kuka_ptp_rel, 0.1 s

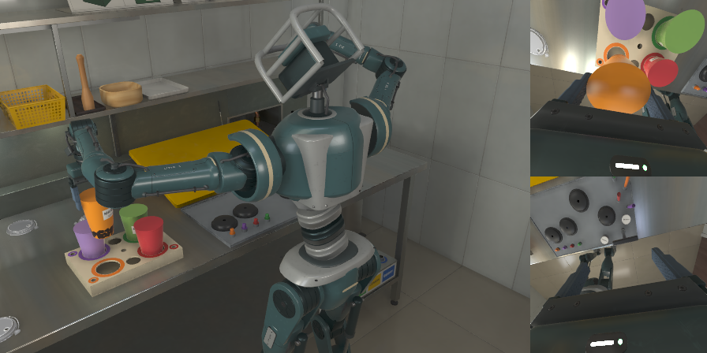R joints 130 62 -99 97 -67 113 -141, 401 -336 435, 0 0 -100, 0 -100 0, 110. L joints 121 81 -114 93 95 -96 11, 410 494 269, 1 -1 -100, 0 -100 1, 90. Torso joints 489. Base. Camera -833 855 902, 71 -56 -43, -62 -78 -2

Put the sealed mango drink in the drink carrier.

L: GRIP(85.4)
SET_base({forward -1.2, left 1.7, turn_left 0.47})
